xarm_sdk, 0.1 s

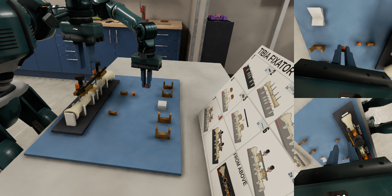R 422 -107 1041, 0 0 -100, -96 27 0, 26. L 576 81 909, 1 0 -100, -98 21 -1, 11. Base. Camera 679 -619 1225, -12 87 -47, 99 15 2
right.set_servo_cartesian([421.6, -106.9, 1041.3, 179.9, 0.1, -105.5])
right.set_gripper_position(203)
left.set_servo_cartesian([575.7, 80.6, 909.0, -179.4, 0.2, -102.4])
left.set_gripper_position(85)
base.move(0.0, 0.0, 0.0)

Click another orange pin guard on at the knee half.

right.set_servo_cartesian([466.1, -113.5, 1040.1, 179.9, 0.1, -120.3])
left.set_servo_cartesian([528.6, 86.2, 940.4, -180.0, 0.1, -99.3])
left.set_gripper_position(2)
